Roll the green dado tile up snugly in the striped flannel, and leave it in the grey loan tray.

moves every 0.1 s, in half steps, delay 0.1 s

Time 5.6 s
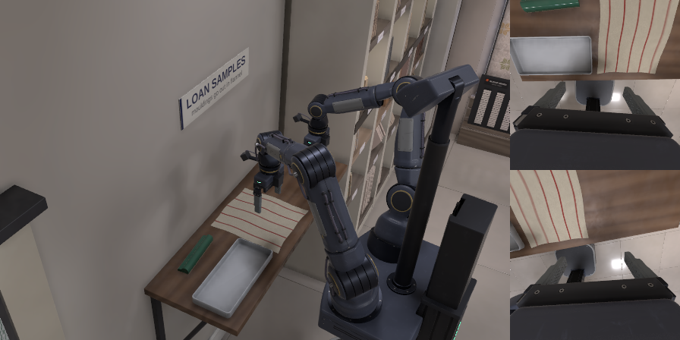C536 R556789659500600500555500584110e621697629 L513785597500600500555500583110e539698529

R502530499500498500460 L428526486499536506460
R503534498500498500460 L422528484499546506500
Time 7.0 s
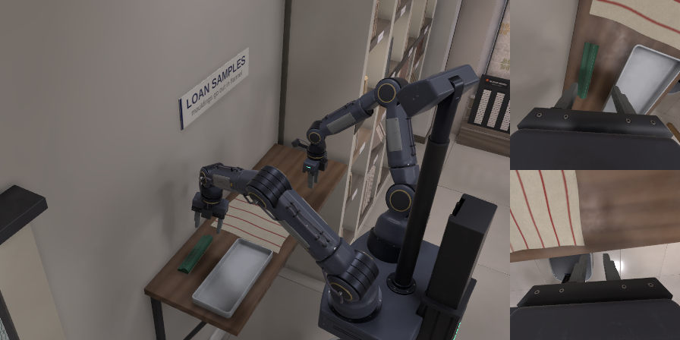C536 R557816660500600500549500587030e611703637 L462811590488599504595512472064e511716530

R503530498 L449576496499518503500
R503522498 L469562500
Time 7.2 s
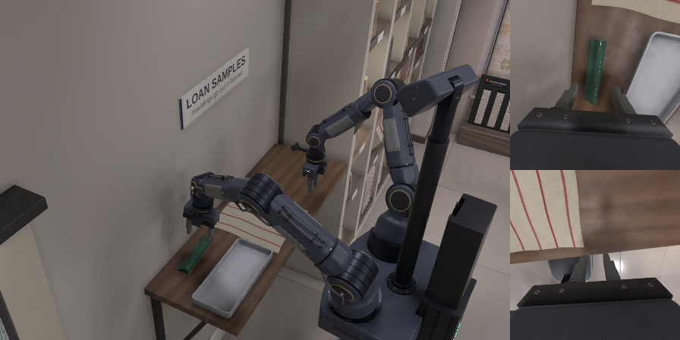C536 R557820660500600500549500587030e608705639 L454820589488599505592513463064e506723531

R502512499 L489534502
L497512499
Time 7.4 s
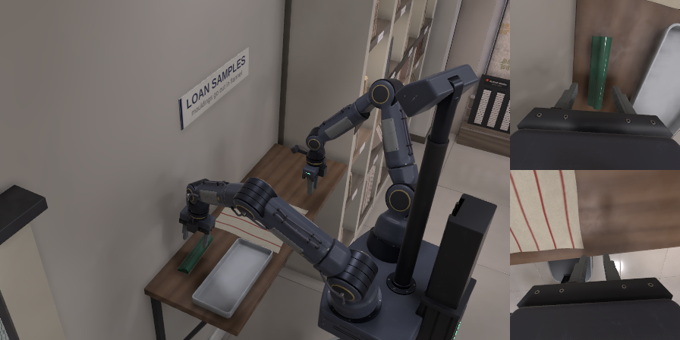C536 R557822659500600500549500587030e607706640 L452826590488599505591513461064e503728533

hold
hold
hold
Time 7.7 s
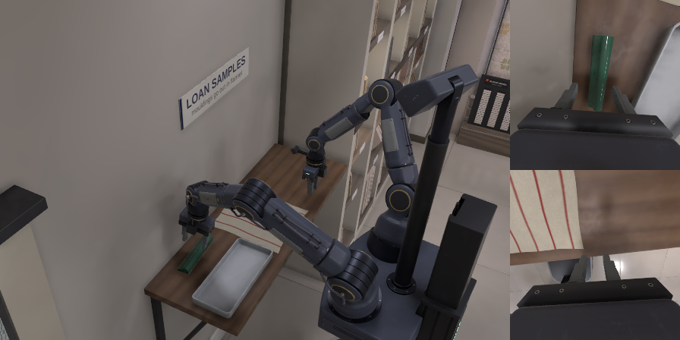C536 R557822660500600500549500587030e607706640 L452826590487599505591514462064e502729533

hold
R503498498 L502496499
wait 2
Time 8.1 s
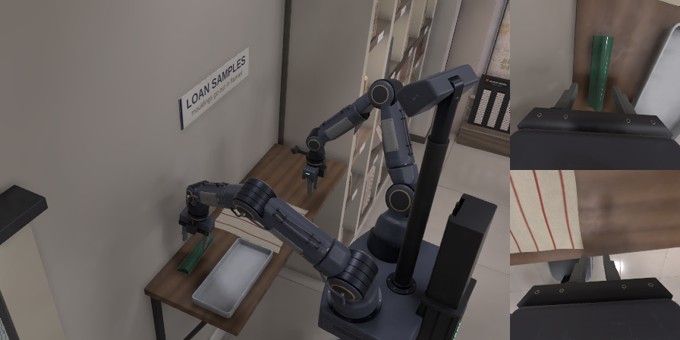C536 R557822659500600500549500587030e607706640 L452826590487599505591514462064e502729533

hold
L502522499500500496500
